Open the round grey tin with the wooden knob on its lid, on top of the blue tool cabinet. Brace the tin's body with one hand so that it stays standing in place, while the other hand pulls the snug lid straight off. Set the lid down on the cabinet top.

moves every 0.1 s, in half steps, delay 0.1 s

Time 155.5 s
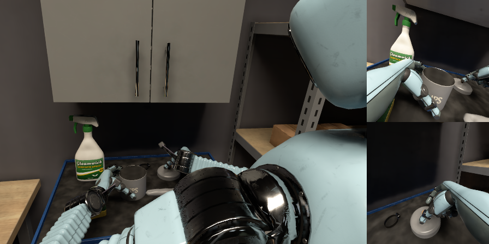C521 R497628462441575530545500589023t516554629i517620627m507568582r490563566l479561558e577595386 L458632425569559543548507413108t516479626i525344627m507345627r489347622l472344603e451597299

R511450477t500503499r500500503l501500502e517498509 L465424462495486505500
R510454473l501500502 L467418461495484507500t500502499
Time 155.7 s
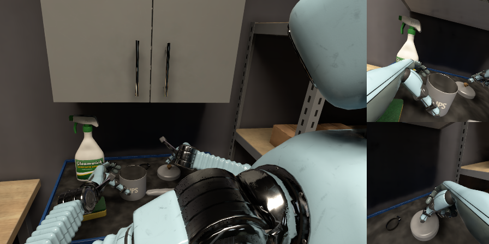C521 R498623461441575530545500589020t517558628i517619627m506569582r491563567l479561559e579595387 L453625421566561544551507414108t516477627i525344627m507345627r489344622l473345604e449593294

R510462471r500500503l501500502 L471414461495482507500
R508470473t499501500 L477416464495482507500
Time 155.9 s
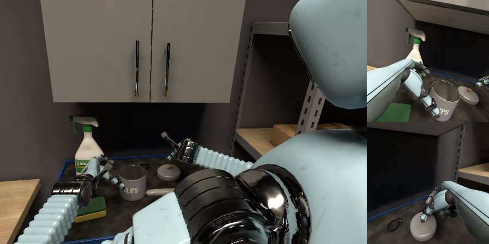C521 R499618458441575530545500589020t517558628i517619627m507569582r491563569l479561560e580594388 L450618418563563546555506417108t516477627i525344627m507345627r489344622l472344603e449592289

R506474475l501500502 L484426469495486505500t500499500
R506478475 L489436476495488505500
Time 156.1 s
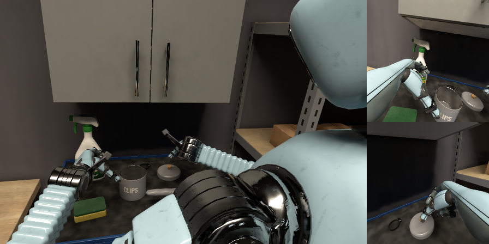C521 R500614455441575530545500589019t517559628i517619627m507569582r491563571l479561562e581595388 L446607413556566550562506422108t516479626i525344627m507345627r489344622l472344603e450592286

R505484479 L493450481495490503500
R503488482 L496462485497494504500
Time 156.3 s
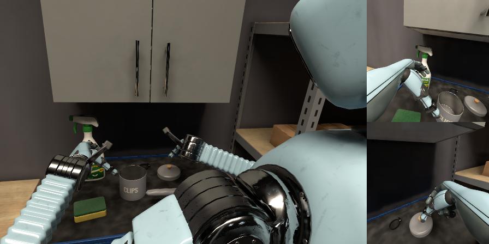C521 R500611452441575530545500589019t517558628i517619627m507569582r491563572l480561563e582595388 L444600410552568552566506425108t516478626i525344627m507345627r489344622l472344603e449590284

R501494490 L499478494
L502492498500500500500
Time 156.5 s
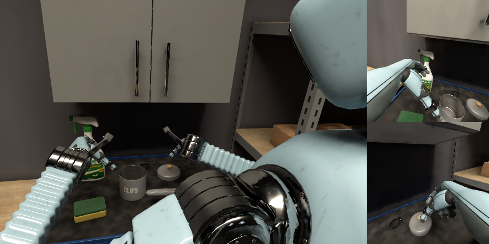C521 R501610450441575530545500589019t517558628i517619627m507569582r491563572l480561563e582596388 L443595408549569552568506427108t516477626i525344627m507345627r489344622l472344603e448588284

R500500500
hold
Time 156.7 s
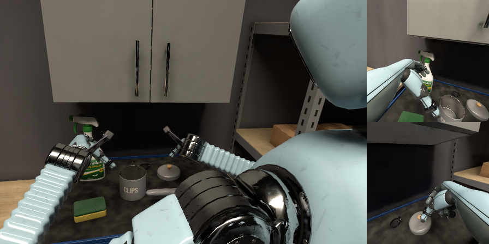C521 R501610449441575530545500589019t517558628i517619627m507569582r491563572l480561563e582596388 L443594408549569552568506427108t516477626i525344627m507345627r489344622l472344603e448588284

hold
L500500500
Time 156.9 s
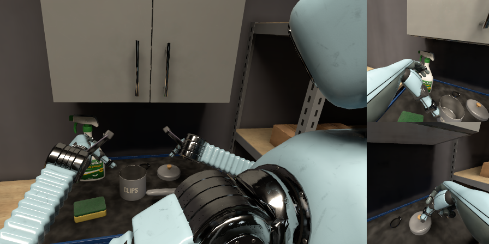C521 R501610449441575530545500589019t517558628i517619627m507569582r491563572l480561563e582596388 L443594408549569552568506427108t516477626i525344627m507345627r489344622l472344603e448588284

hold
hold
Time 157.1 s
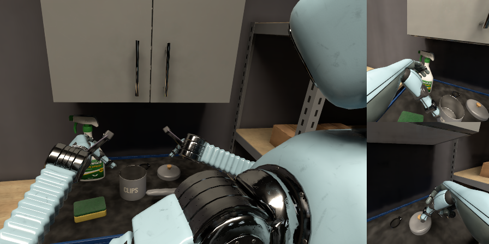C521 R501610449441575530545500589019t517558628i517619627m507569582r491563572l480561563e582596388 L443594408549569552568506427108t516477626i525344627m507345627r489344622l472344603e448588284

hold
hold
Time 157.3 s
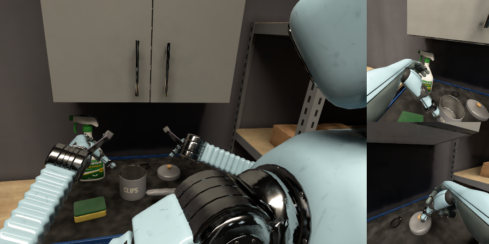C521 R501610449441575530545500589019t517558628i517619627m507569582r491563572l480561563e582596388 L443595408549569552568506427108t516477626i525344627m507345627r489344622l472344603e448588284

done
